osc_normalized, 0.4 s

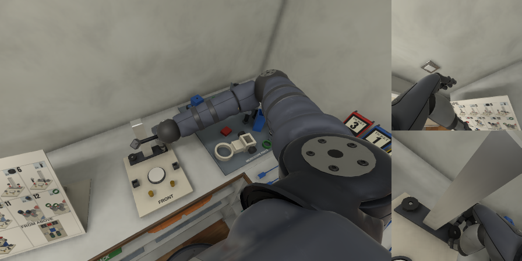R 518 -210 46, 1 2 -100, 97 -23 0, 14, tips 14 26 125, 17 67 126, 7 45 69, -10 42 62, -22 41 56. L 551 200 443, 0 0 -100, -100 0 0, 96, tips 15 12 123, 21 -106 124, 4 -106 125, -13 -107 122, -28 -104 102. Base. Head -40 50. Camera 109 -50 644, 49 -41 -77, -64 -76 0

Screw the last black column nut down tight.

[0.000, 0.000, 0.000, 0.000, 0.000, 0.000, 0.56, -0.056, -0.153, 0.036, 0.000, 0.148, 0.042, 0.000, 0.000, 0.000, 0.000, 0.000, 0.000, 0.000, 0.000, 0.000, 0.000, 0.000, 0.000, 0.000, 0.000, 0.000, -1.00, 0.000, 0.000, 0.000, 0.000, 0.000, 0.000, 0.000, 0.000, 0.000, 0.000, 0.000, 0.000, 0.000, 0.000, 0.000, 0.000, 0.000, 0.000, 0.000, 0.000]
